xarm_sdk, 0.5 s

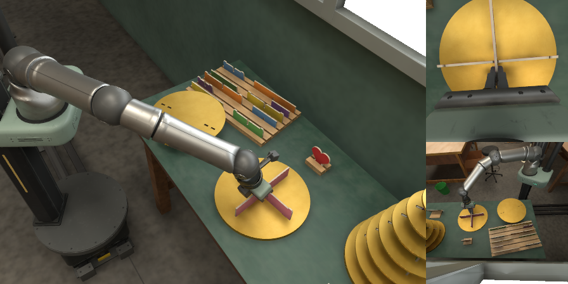R 725 -283 47, 27 22 -94, 63 -77 0, 4. Base. Camera 564 -940 1054, 2 65 -76, 100 -3 0
arm.set_servo_cartesian([725.4, -283.2, 47.1, 179.9, -20.1, 39.3])
arm.set_gripper_position(32)
base.move(0.0, 0.0, 0.0)

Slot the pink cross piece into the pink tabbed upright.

arm.set_servo_cartesian([725.4, -283.1, 47.1, 179.8, -20.0, 39.3])
arm.set_gripper_position(156)
base.move(0.1, 0.0, 0.0)
